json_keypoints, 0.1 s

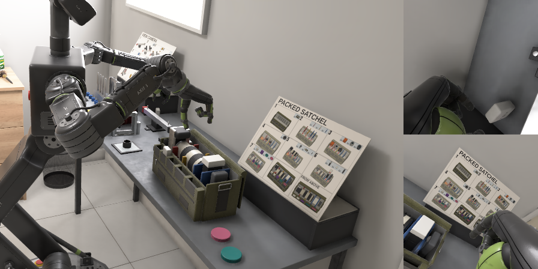R 421 -349 364, 17 3 -98, 97 17 17, 41, tips 15 8 124, 15 85 126, 6 44 74, -10 41 66, -22 39 59. L 509 615 101, -15 44 -89, -97 9 21, 20, tips 15 -22 124, 15 -71 125, 7 -44 75, -10 -40 66, -22 -39 60. Base. Camera 47 -1479 814, 30 87 -38, 95 -28 12
{"right": {"points": [400.3, -352.0, 482.3, 391.0, -353.9, 358.7, 450.7, -343.5, 369.4], "thumb": [14.9, 8.0, 124.5], "index": [15.1, 85.2, 125.6], "middle": [6.3, 43.6, 74.2], "ring": [-10.3, 40.6, 65.5], "little": [-21.6, 39.3, 59.1]}, "left": {"points": [527.0, 562.4, 206.9, 489.5, 617.2, 105.0, 528.5, 613.4, 96.5], "thumb": [14.9, -22.2, 124.1], "index": [15.1, -71.2, 125.4], "middle": [6.5, -43.5, 74.5], "ring": [-9.8, -40.3, 66.0], "little": [-21.6, -38.8, 59.5]}, "base": [0.0, 0.0, 0.000]}

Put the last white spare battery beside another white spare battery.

{"right": {"points": [400.5, -352.2, 482.1, 391.2, -353.9, 358.6, 451.1, -343.5, 369.3], "thumb": [14.8, 8.1, 124.5], "index": [15.2, 85.5, 125.6], "middle": [6.3, 43.7, 74.3], "ring": [-10.3, 40.6, 65.4], "little": [-21.3, 39.3, 59.1]}, "left": {"points": [525.1, 557.7, 181.1, 486.3, 611.7, 79.2, 525.5, 608.6, 70.6], "thumb": [15.0, -22.6, 123.7], "index": [14.8, -71.5, 125.3], "middle": [6.5, -43.5, 74.6], "ring": [-10.0, -40.6, 65.7], "little": [-21.1, -39.3, 59.2]}}
